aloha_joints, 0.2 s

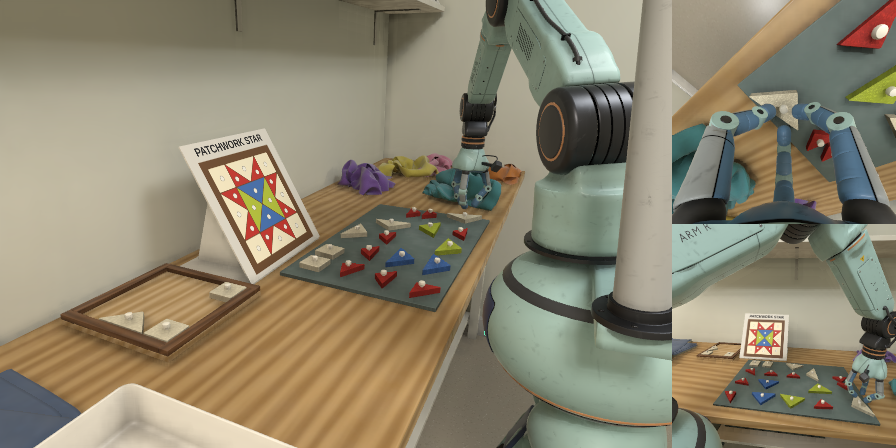R joints 64 49 86 7 44 -94, 237 -519 63, -1 1 -100, 91 41 0, 22, tips 0 -19 147, 16 10 147, -16 10 146. Torso joints 308. Base. Camera 16 740 419, 42 -85 -33, -90 -44 1
[1.119, 0.853, 1.499, 0.120, 0.764, -1.632, 0.16, 0.000, -0.019, 0.147, 0.016, 0.010, 0.147, -0.016, 0.010, 0.146, 0.308, 0.000, 0.000, 0.000]

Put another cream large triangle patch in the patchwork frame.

[1.113, 0.878, 1.487, 0.121, 0.749, -1.629, 0.16, 0.000, -0.019, 0.146, 0.017, 0.010, 0.146, -0.016, 0.009, 0.146, 0.308, 0.000, 0.000, 0.000]
